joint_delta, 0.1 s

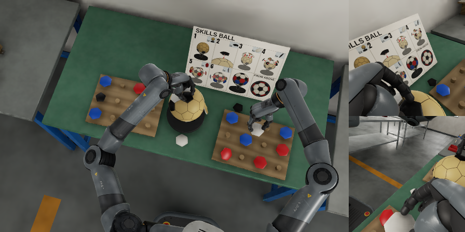R joints 90 56 -90 64 148 -93 -67, 561 -209 991, -41 -5 -91, -13 99 0, 20, tips 16 22 123, 26 72 125, 6 45 65, -13 43 58. L joints 57 44 -30 89 84 -80 24, 638 90 1044, -33 -35 -88, -85 51 12, 11, tips 16 -27 123, 25 -65 125, 6 -44 66, -13 -42 59. Torso joints 626. Base. Camera 103 66 2334, 32 5 -95, 14 -99 0

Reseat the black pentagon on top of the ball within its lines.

R500499500498500499500485t501506499i500495499m500500500r500500500 L502499496498497498500489t501493498i499506498m500499498r500499498 B500500500
